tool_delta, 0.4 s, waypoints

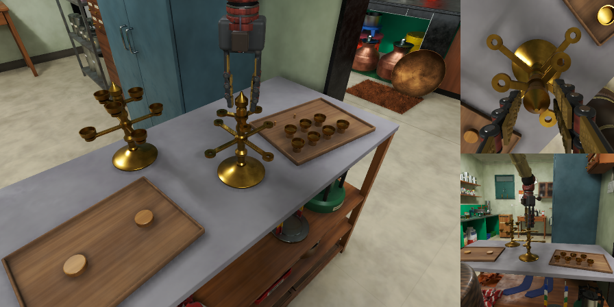R 21 313 591, 0 100 0, 99 0 -15, 41. Camera 1348, -1 63 78, 100 2 0

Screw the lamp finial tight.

R500500500500500498460
